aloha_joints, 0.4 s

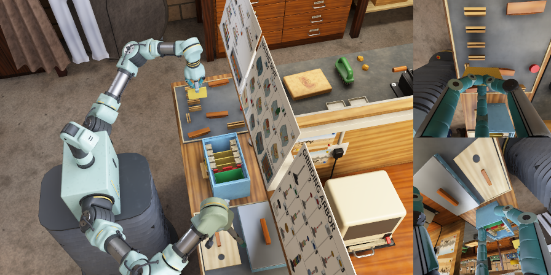R joints 128 56 -98 83 -100 122 54, 484 -320 229, 13 34 -93, -50 84 23, 101, tips 0 -109 130, 29 16 146, -29 17 147. L joints 126 51 -105 83 -120 133 12, 494 370 165, 1 1 -100, 87 50 1, 0, tips 0 7 146, 5 -2 144, -8 -5 146. Torso joints 234. Base. Camera 414 -936 1527, 5 60 -80, 98 -16 -7
[2.193, 0.897, -1.836, 1.457, -2.086, 2.326, 0.217, 0.00, 0.000, 0.007, 0.146, 0.005, -0.002, 0.144, -0.008, -0.005, 0.146, 2.242, 0.973, -1.705, 1.457, -1.738, 2.132, 0.941, 0.71, 0.000, -0.109, 0.130, 0.029, 0.016, 0.146, -0.029, 0.017, 0.147, 0.234, 0.000, 0.000, 0.000]

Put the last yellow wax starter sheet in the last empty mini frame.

[2.156, 0.664, -1.724, 1.404, -2.027, 2.348, 0.427, 0.09, 0.000, -0.010, 0.135, -0.015, 0.009, 0.130, 0.014, 0.008, 0.130, 2.243, 0.974, -1.705, 1.458, -1.738, 2.132, 0.942, 0.72, 0.000, -0.110, 0.131, 0.029, 0.017, 0.146, -0.028, 0.016, 0.147, 0.234, 0.000, 0.000, 0.000]
